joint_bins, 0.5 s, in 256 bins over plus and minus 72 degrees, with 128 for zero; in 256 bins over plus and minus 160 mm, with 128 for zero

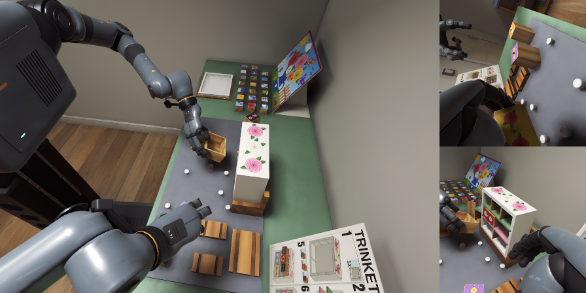R joints 6 80 -17 134 86 -46 22, 454 -177 239, -20 37 -91, 87 49 1, 74, tips 17 1 124, 28 92 125, 6 92 125, -13 40 67. L joints 7 63 -38 130 53 -35 -49, 485 131 142, 57 -5 -82, 1 100 -6, 80, tips 16 1 124, 28 -96 125, 6 -96 125, -13 -42 57. Torso joints 747. Base. Camera 547 -357 719, -2 64 -77, 100 4 2

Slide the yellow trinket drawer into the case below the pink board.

128 128 128 128 128 128 128 197 128 128 128 128 128 128 128 128 128 128 128 128 115 82 113 104 64 148 112 173 128 128 128 128 128 128 128 128 128 128 128 128 128 128 128 128
